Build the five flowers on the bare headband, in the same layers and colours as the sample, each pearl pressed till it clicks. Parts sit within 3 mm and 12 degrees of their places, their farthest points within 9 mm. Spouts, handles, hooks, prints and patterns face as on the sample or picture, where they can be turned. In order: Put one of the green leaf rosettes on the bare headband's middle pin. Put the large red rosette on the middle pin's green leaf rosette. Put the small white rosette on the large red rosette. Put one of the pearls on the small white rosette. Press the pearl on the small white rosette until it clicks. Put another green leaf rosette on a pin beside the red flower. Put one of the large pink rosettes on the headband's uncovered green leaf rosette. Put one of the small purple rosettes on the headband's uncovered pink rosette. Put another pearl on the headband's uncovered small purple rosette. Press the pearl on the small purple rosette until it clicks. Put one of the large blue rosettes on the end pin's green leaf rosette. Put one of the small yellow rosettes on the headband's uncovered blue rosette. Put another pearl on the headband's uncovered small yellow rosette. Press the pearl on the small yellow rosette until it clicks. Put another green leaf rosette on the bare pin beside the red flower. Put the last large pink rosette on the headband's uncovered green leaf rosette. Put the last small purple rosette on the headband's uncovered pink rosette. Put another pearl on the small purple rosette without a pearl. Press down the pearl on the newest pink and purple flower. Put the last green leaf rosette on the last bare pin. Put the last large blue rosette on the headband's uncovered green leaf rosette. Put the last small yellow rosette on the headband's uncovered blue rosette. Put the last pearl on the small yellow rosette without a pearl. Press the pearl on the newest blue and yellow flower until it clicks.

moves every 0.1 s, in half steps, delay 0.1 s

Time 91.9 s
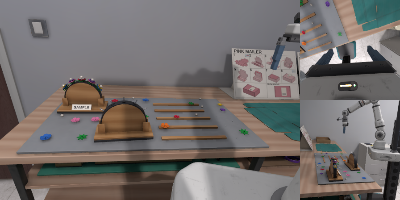C524 R613526378500600500599500484110e577423305

hold
B502500506
B509500519
R499500502 B517501540
R498502505 B523501559
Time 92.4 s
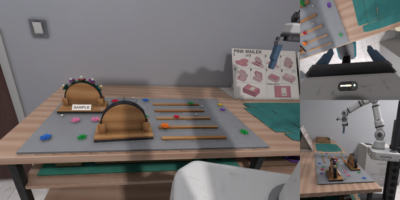C524 R611526381500600500599500486110e577423307

B527501573
R498500499 B528503581
B525503578
B519503566
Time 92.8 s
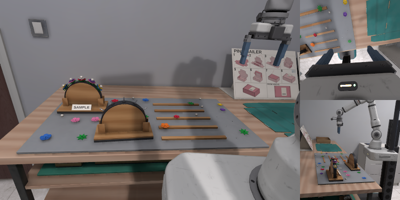C524 R594526399500600499600500501110e572423319

B512506542
hold
R503498499
hold
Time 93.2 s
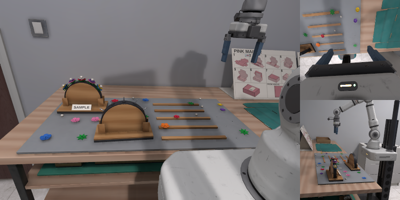C524 R583526406500600499599500510110e569423326

R503500499
hold
hold
hold
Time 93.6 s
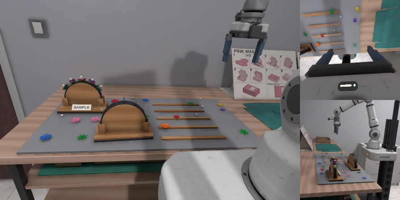C524 R584526406500600500599500510110e569423326

hold
R487500501500490500460 B500500500
R472504498500480500460
R450516499500474500460
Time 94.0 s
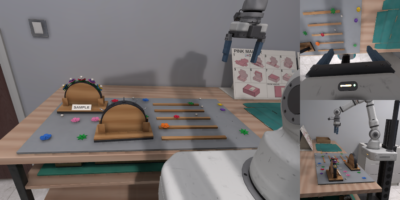C524 R582526406500600500599500516102e568423326

R433528498500472500460
R419540499500470500460
R411548498500466500463
R409550499500464500500
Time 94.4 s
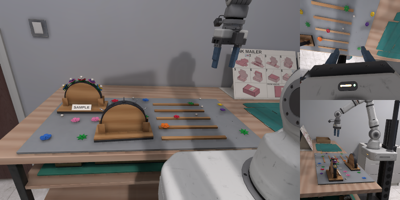C524 R567533405500600499593500537066e565423327

R410552499499464502500
R413552498499464502500
R415552499501464503500
R418550498502464501500
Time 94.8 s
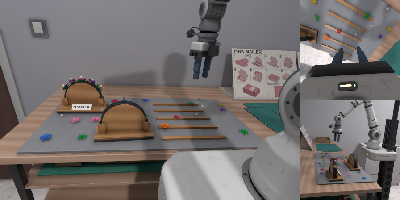C524 R547545405501600499579500561042e559425334

R418550498500464500500
R417552500499462502500
R417554500499462502500
R416554497502464501500
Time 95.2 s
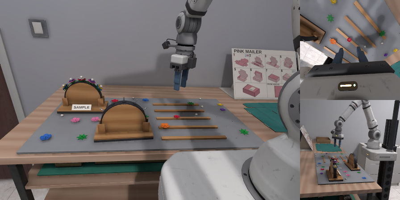C524 R529556405501600499559501581042e550430342

R416556497502464501500
R415558499499466502500
R417558500499466502500
R424554499499468502500
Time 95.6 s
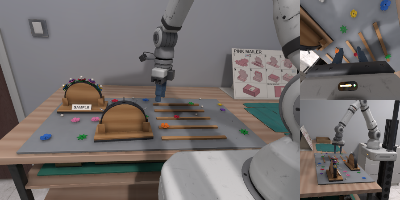C524 R511569404501600499535501594042e538437351

R434550497500470500500
R454540499502474501500
R474528499501478503500
R489512500499488502500
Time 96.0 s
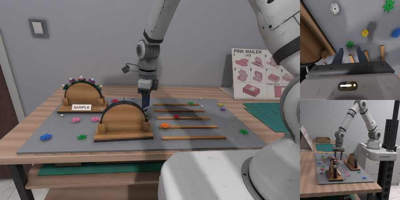C524 R498579404501600499514501599042e528445356

R496502500500496500500
R500500500
hold
hold
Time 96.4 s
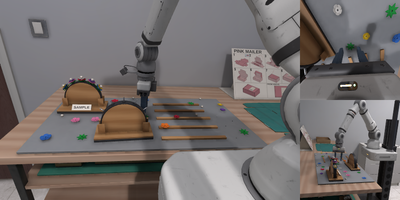C524 R497580404501600499510501599042e526447357

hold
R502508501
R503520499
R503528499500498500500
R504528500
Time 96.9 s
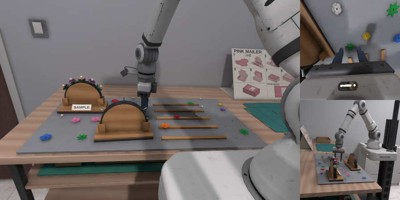C524 R498582404500600499511501599042e526448358

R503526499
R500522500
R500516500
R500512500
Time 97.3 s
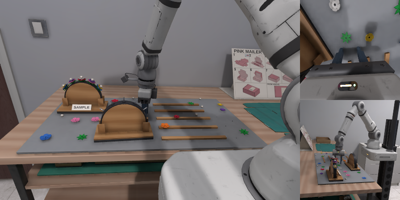C524 R498588404501600499510501600042e524451361

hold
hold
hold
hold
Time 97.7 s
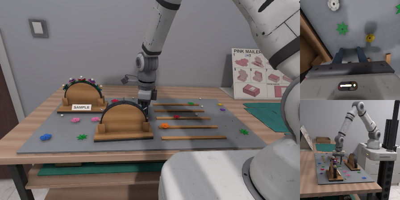C524 R498589404500600500510500600042e524452361

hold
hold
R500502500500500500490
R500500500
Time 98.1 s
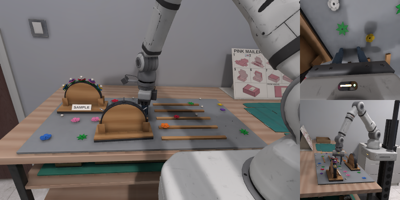C524 R498589404500600500510500600042e524452361

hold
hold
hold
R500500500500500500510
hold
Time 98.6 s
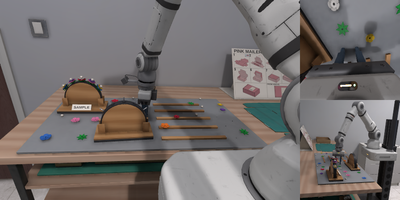C524 R498589404500600500510500600032e524452361

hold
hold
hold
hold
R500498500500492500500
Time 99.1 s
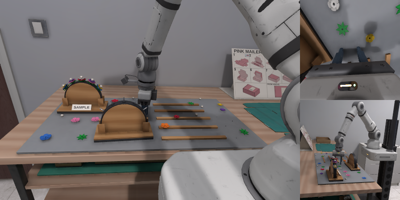C524 R498589404500600500510500600042e524452361

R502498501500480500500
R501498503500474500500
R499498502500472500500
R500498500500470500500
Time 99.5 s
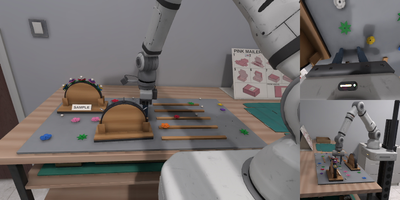C524 R498589404500600500495500600042e524452361

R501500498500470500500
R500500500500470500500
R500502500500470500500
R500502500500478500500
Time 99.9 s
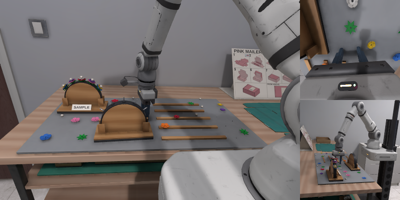C524 R498589404500600500472501596042e524452361

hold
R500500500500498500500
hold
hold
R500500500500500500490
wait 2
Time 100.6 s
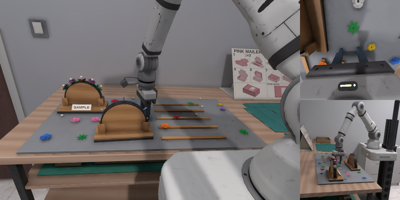C524 R498589404500600500465501594042e524452362

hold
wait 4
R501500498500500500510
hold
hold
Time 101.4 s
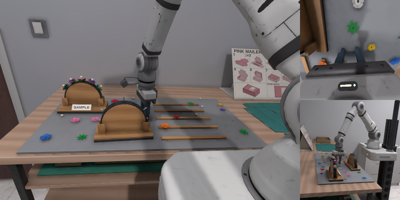C524 R498589404500600500465500594032e524452361

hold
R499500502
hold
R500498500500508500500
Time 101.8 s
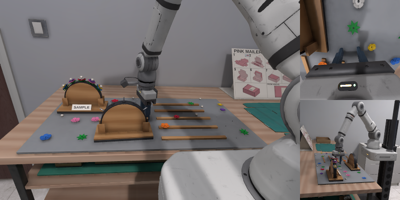C524 R498589404500600500465501594042e524452361

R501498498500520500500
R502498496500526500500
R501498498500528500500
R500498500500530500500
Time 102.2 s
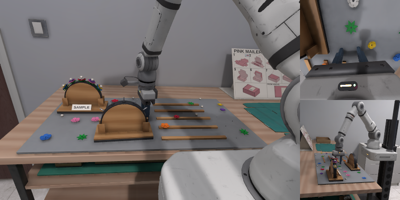C524 R498589404500600500477501597042e524452361

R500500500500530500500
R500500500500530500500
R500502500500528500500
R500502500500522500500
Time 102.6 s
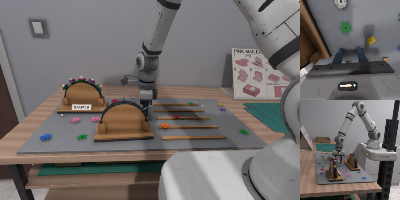C524 R498589404500600500499500600042e524451361

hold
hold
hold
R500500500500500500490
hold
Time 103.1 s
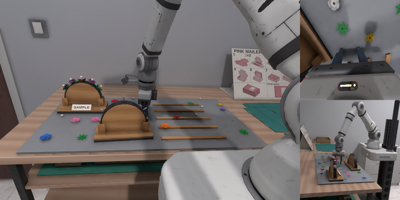C524 R498589404500600500509500600042e524452361

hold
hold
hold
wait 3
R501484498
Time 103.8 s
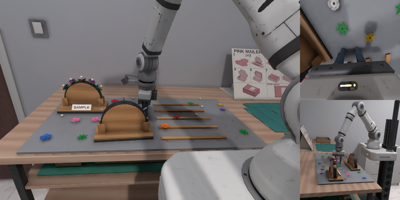C524 R498589404500600500509500600032e524452361

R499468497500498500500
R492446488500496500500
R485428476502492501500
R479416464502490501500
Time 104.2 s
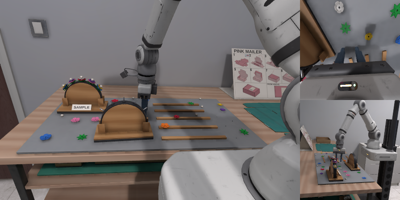C524 R497581402500600500507500600032e526447358

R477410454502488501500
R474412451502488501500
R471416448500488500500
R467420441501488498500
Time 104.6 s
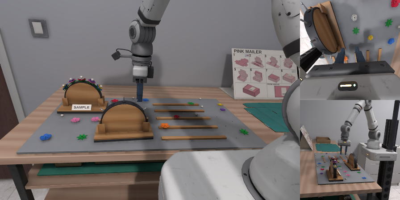C524 R492561392499600502498498600032e530436343

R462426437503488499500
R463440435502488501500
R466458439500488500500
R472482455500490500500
